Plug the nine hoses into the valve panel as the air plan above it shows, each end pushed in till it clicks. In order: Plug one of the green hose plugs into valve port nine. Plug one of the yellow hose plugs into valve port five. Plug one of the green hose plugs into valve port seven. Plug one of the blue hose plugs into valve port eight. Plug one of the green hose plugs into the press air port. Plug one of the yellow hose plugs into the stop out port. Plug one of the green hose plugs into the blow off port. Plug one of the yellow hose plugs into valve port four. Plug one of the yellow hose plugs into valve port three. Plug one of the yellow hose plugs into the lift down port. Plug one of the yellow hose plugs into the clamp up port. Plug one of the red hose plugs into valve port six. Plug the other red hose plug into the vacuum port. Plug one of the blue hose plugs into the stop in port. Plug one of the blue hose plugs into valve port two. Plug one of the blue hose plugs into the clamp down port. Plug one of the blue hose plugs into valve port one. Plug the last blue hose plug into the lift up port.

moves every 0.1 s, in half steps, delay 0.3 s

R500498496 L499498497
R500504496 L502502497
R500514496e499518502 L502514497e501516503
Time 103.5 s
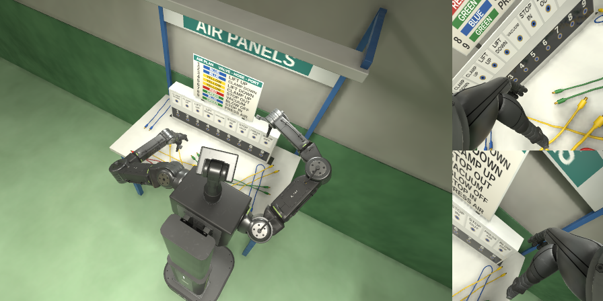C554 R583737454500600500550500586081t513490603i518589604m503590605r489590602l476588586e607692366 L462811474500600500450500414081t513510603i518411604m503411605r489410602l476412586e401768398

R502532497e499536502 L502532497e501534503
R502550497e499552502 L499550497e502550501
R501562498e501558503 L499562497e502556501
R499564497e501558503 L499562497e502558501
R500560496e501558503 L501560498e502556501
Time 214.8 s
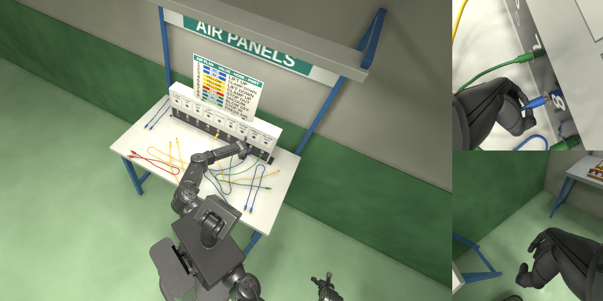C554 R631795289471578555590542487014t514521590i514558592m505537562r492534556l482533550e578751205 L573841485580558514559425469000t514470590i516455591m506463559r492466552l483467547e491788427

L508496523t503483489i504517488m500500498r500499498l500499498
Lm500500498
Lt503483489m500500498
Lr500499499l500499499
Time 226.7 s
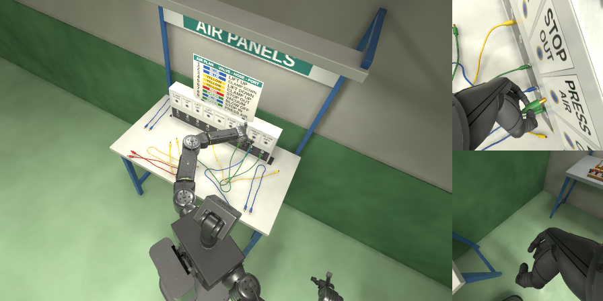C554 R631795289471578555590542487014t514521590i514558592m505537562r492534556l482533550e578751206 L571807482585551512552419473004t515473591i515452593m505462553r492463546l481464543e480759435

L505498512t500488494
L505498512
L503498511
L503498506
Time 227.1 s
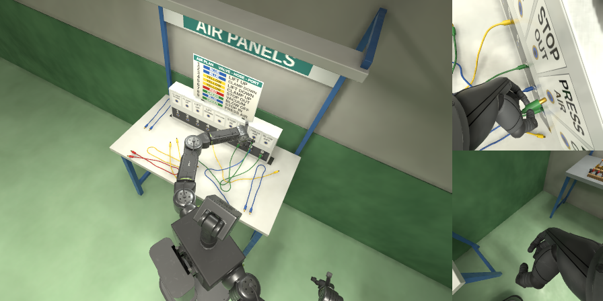C554 R631795289471578555590542487014t514521590i514558592m505537562r492534556l482533550e578751206 L573807483585551512552419473004t515473591i515452593m505462553r492463546l481464543e483759435

L501498503
hold
hold
hold
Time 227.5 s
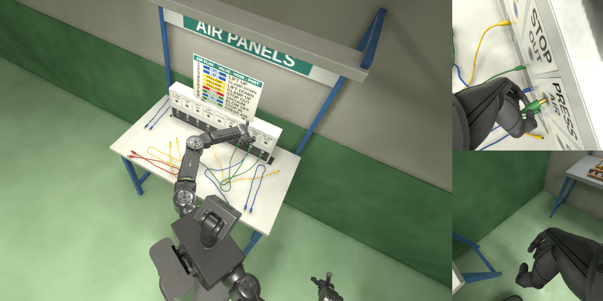C554 R631795289471578555590542487014t514521590i514558592m505537562r492534556l482533550e578751206 L574807485585551512552419473004t514473591i515452593m505462553r492463546l481464543e485760435

hold
hold
hold
hold
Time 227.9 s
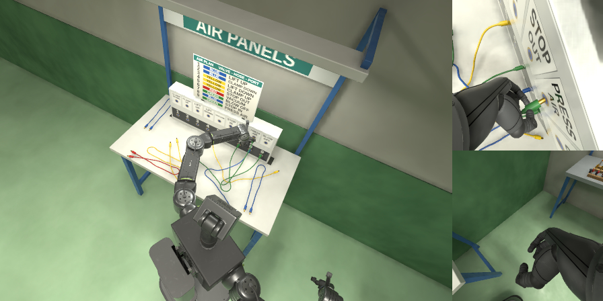C554 R631795289471578555590542487014t514521590i514558592m505537562r492534556l482533550e578751206 L574807486585551512552419473004t514473591i515452593m505462553r492463546l481464543e485760435

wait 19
L498498499
L496496503
L494492506
L492490509
L492488509t501487494i503514490
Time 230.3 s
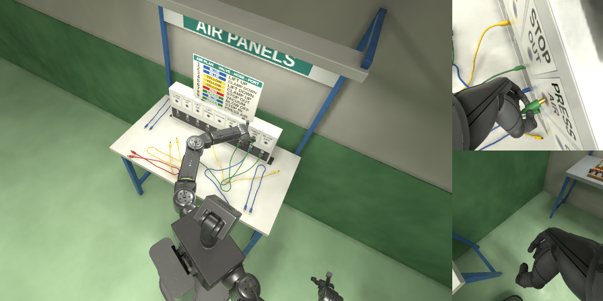C554 R631795289471578555590542487014t514521590i514558592m505537562r492534556l482533550e578751206 L574807486585551512552419473004t514473591i515452593m505462553r492463546l481464543e485760435

L492490509t502485492i504517488
L492490509t502483491i504518487
L496492511t504481489i505520484
L499494511t504479487i505522482
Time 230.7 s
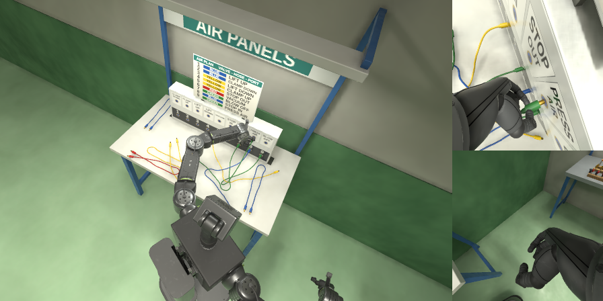C554 R631795289471578555590542488014t514521590i514558592m505537562r492534556l482533550e578751206 L573806487585551512552419473004t513473591i515451593m505462553r492463546l481464543e485759435

Lt506476484i506523481
hold
hold
hold
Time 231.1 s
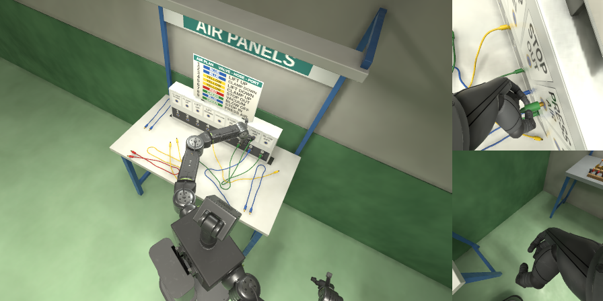C554 R631795289471578555590542488014t514521590i514558592m505537562r492534556l482533550e578751206 L572805488585551512552419473003t512473591i515451593m505462553r492463546l481464543e485759435

hold
L505500496t505478486i505522483m500500501r500501501l500501501
L510502490t504487493i503512491m500501504r499500503l500500502
L508504486t503499498i501500497m500501507r500502506l501503504
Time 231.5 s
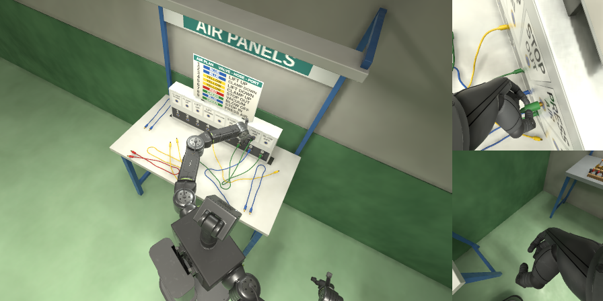C554 R631795289471578555590542488014t514521590i514558592m505537562r492534556l482533550e578751206 L573805488585551512552419473003t512472591i515451593m505462553r492463546l481464543e485759435

L503502483t502503499i500495498m500499506l501502506
L496502482t501504500i500495499m500500506r500501503
L493500480t500504501i499495500m500501503r500500502l500500503
Lt500502501m500501502r500500502
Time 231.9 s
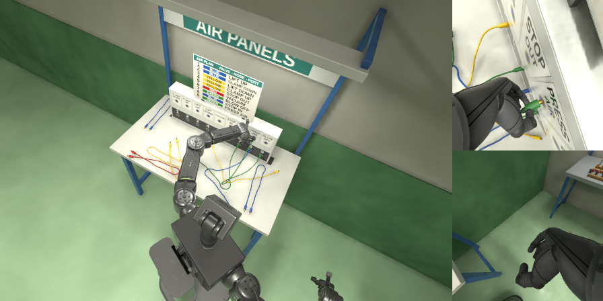C554 R631795289471578555590542487014t514521590i514558592m505537562r492534556l482533550e578751206 L574805487585551512552419473003t515472590i515450592m505463558r492465551l482466546e486759435

L495500493i499500500
Lt500499500i500501500r500500501
Lt500497500i501503500r500501501
L498498499t500495500i501505500
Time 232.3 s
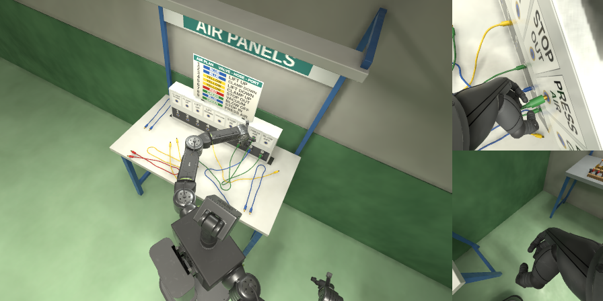C554 R631795289471578555590542487014t514521590i514558592m505537562r492534556l482533550e578751206 L573806484585551512552419473010t515476591i514444591m505464562r492465554l482467550e484759435

hold
Li500505500
Li500503500
Lt500499500i500499500
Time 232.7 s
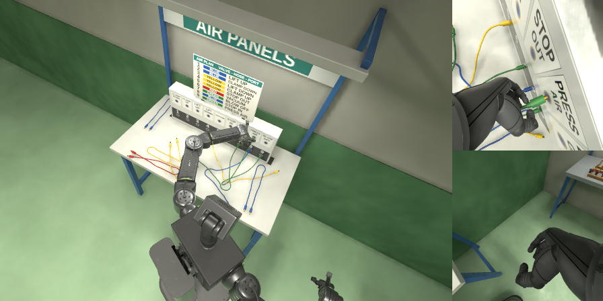C554 R631795289471578555590542487014t514521590i514558592m505537562r492534556l482533550e578751206 L573806484585551512552419473004t515473591i515448592m505464562r492466555l482467550e483760435

Lt500497500i500499500
Lt500496500
Lt500496500
Lt500496500
Lt500498498i500504498
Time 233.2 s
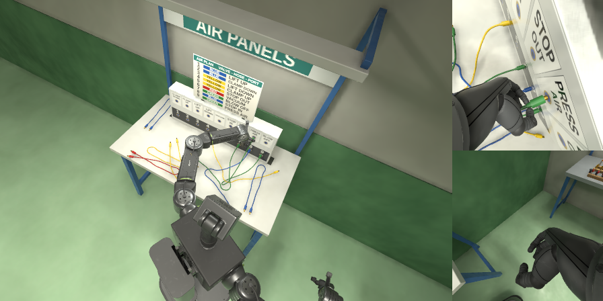C554 R631795289471578555590542487014t514521590i514558592m505537562r492534556l482533550e578751206 L573806484585551512552419473002t515470591i515449592m505464562r492466555l482467550e483760435

Lt501494495i502509495m500500498r500500498l500500498
Lt501493495i502510495m500500497l501500498
L498498503r500500497
L500496509m500500497l501500498
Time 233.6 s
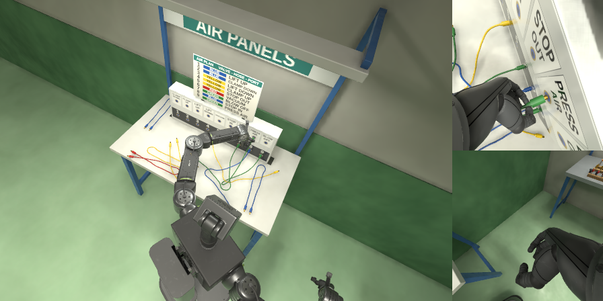C554 R631795289471578555590542487014t514521590i514558592m505537562r492534556l482533550e578751206 L573806484585551512552419473000t515467591i515449592m505464562r492466555l482467550e483759435

L504496514t501492496i501509496r500500498
L506496517t502490495i502510495m500500497r500500498l500500498
L507496520t502489494i502512494r500500498l500500498
L508498523t503487492i503514492m500500497r500500498
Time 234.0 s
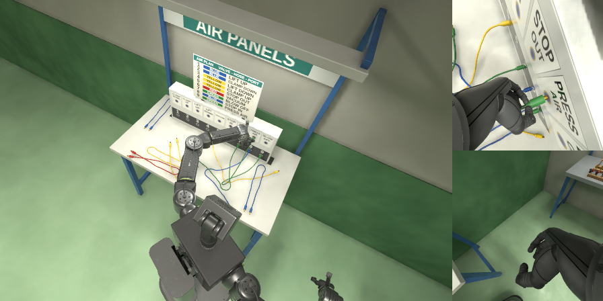C554 R631795289471578555590542488014t514521590i514558592m505537562r492534556l482533550e578751205 L573806484585551512552419473000t515467590i516451591m505464559r492466552l483467548e484760435

L509498521t502486491i500515491r500500498l500500498
Lt502484489i500516490m500500498r500499498
Lm500499498l500499499
Ll500499499
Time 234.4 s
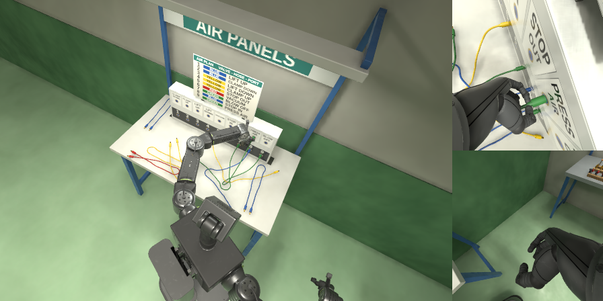C554 R631795289471578555590542488014t514521590i514558592m505537562r492534556l482533550e578752206 L574806486585551512552419473000t516466590i518451591m505464556r492467550l482467545e486760434

Lm500499499r499499499
hold
hold
L500500504t503486491i503515492l500499500
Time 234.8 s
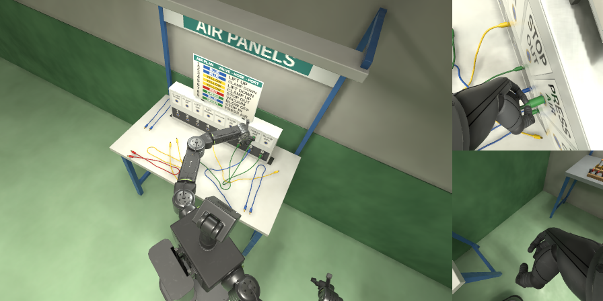C554 R631795288471578555590542488014t514521590i514558592m505537562r492534556l482533550e578752206 L574805486585551512552419473000t514466589i515451590m505463553r492466548l482466544e487760434

L492498498t502494496i502508496m500501503r500500501l500500501
L489496496t501506500i500497500m500501507r500501506l501501505
L483492497t500513502i498492501m500500507r500501504l500501503
L472484496t500513501i498490501m500500505r500501503l500501505
L462480490t500509501i499493501m500500504r500500502
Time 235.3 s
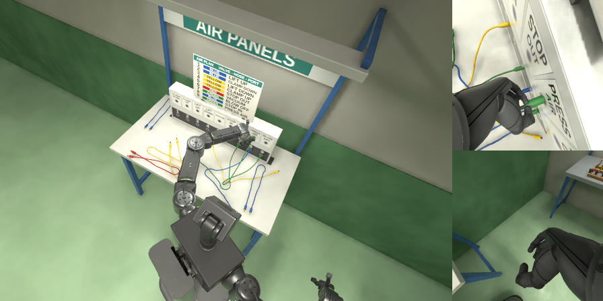C554 R631795289471578555590542488014t514521590i514558592m505537562r492534556l482533550e578752206 L574805486585551512552419473000t514466589i516451591m505463553r491465548l482465544e486760435

L450480470t500503500i500498500l501501502
L444482448500502500500r500500502l501500501e425486499
L442482428503504504500t500499500
L449476416505508507500
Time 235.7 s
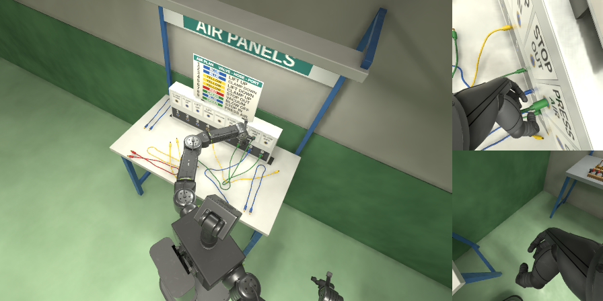C554 R631795289471578555590542487014t514521590i514558592m505537562r492534556l482533550e578751206 L570803486585551512552419473014t514479591i514442592m505463561r491466553l482467549e481759435

L467468420511514518500r500500501
L494458430518522529500
L521462443527530538500e541474505
L542478450534534542500e568464506
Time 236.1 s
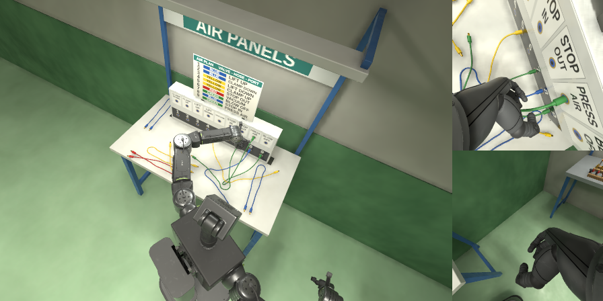C554 R631795289471578555590542488014t514521590i514558592m505537562r492534556l482533550e578751206 L561800475585552512553420471014t514479591i514442591m505463563r491466555l482467550e468757434

L556506453540536543500e583458503
L563534453544536541500e595456498
L564560456544536536500e600466494
L561574461540532531500
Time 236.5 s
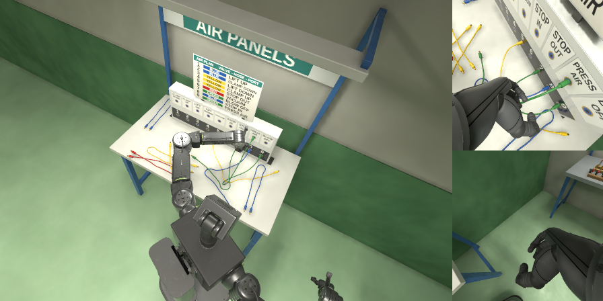C554 R631795289471578555590542487014t514521590i514558592m505537562r492534556l482533550e578751206 L561795466577563508560433456014t514479591i514442591m505463563r491466555l482467550e471753434

L550570468533526523500
L536556477523518515500
L519534487
L506514494505504503500
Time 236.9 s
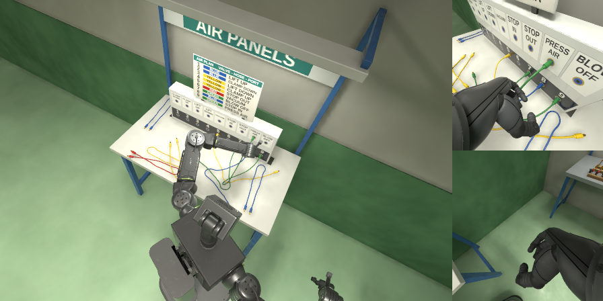C554 R631795289471578555590542487014t514521590i514558592m505537562r492534556l482533550e578751206 L573804458561579512559465427014t514479591i514442591m505463563r491466555l482467550e487747434

hold
hold
hold
hold
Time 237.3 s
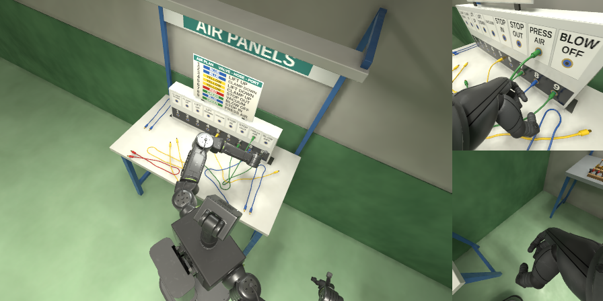C554 R631795289471578555590542487014t514521590i514558592m505537562r492534556l482533550e578751206 L578811455556582515555477420014t514479591i514442591m505463563r491466555l482467550e495749433

hold
L497500501
hold
L496500503
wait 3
B501500500
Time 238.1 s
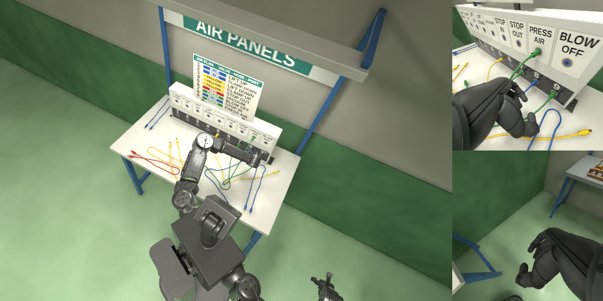C554 R631795289471578555590542488014t514521590i514558592m505537562r492534556l482533550e578751206 L578812455556582515555477419014t514479591i514442591m505463563r491466555l482467550e495749433

B508496499
B520490497
B530484495
B532483495
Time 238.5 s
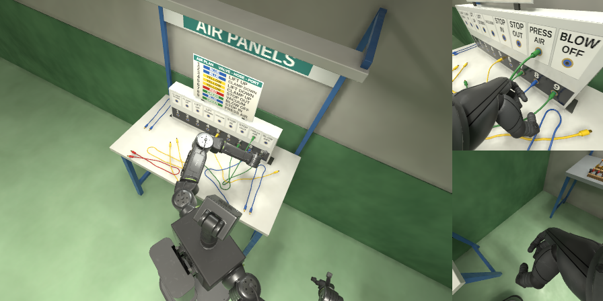C554 R631795289471578555590542488014t514521590i514558592m505537562r492534556l482533550e578751206 L578812455556582515555477419014t514479591i514442591m505463563r491466555l482467550e495749433

B526487496
hold
hold
hold
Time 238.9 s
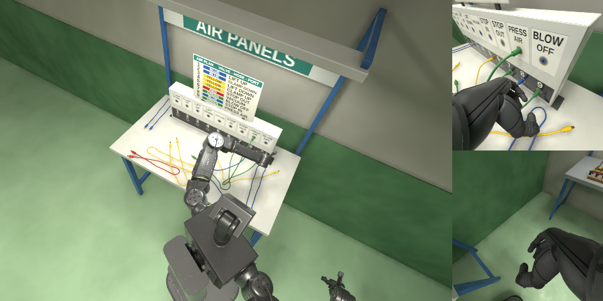C554 R645795290471578555590542486014t514521590i514558592m505537562r492534556l482533550e589751207 L594812457556582514554478419014t514479591i514442591m505463563r491466555l482467550e508749435

hold
hold
hold
hold
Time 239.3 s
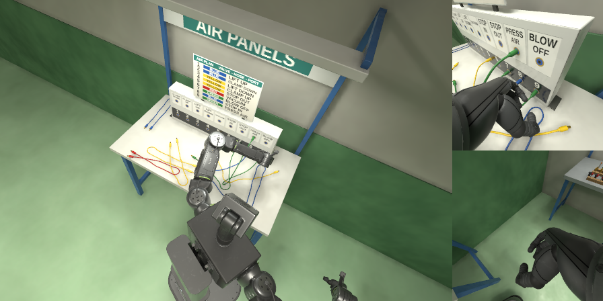C554 R644794289473578556590541486014t514521590i514558592m505537562r492534556l482533550e591751207 L593811457557581515554477419014t514479591i514442591m505463563r491466555l482467550e511749436

hold
hold
hold
hold
